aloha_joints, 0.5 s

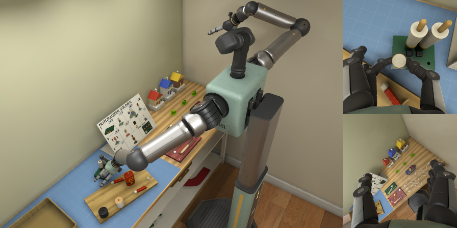R joints 48 124 -11 129 -71 20 -100, 400 -484 628, 63 -11 -77, -58 -73 -37, 126, tips 0 -75 145, 23 74 147, 0 74 147, -23 74 147. L joints 51 58 -92 80 -16 -31 -162, 614 453 53, 58 19 -80, 27 -96 -3, 23, tips 0 20 144, 23 -78 144, 0 -21 146, -23 -82 144. Torso joints 935. Base. Camera -372 1019 1366, 48 -60 -64, -80 -60 -4
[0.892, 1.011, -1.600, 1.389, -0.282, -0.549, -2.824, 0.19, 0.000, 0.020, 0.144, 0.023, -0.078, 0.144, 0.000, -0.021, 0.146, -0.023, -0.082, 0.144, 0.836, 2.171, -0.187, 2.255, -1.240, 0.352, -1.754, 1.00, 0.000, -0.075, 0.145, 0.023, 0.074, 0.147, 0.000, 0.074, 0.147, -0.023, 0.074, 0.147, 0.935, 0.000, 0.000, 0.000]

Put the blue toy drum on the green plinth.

[0.857, 1.013, -1.624, 1.388, -0.172, -0.548, -2.855, 0.07, 0.000, -0.010, 0.128, 0.023, -0.079, 0.145, 0.000, 0.024, 0.119, -0.023, -0.081, 0.144, 0.825, 2.171, -0.177, 2.253, -1.240, 0.352, -1.750, 1.00, 0.000, -0.075, 0.145, 0.023, 0.074, 0.147, 0.000, 0.074, 0.147, -0.023, 0.074, 0.147, 0.934, 0.000, 0.000, 0.000]
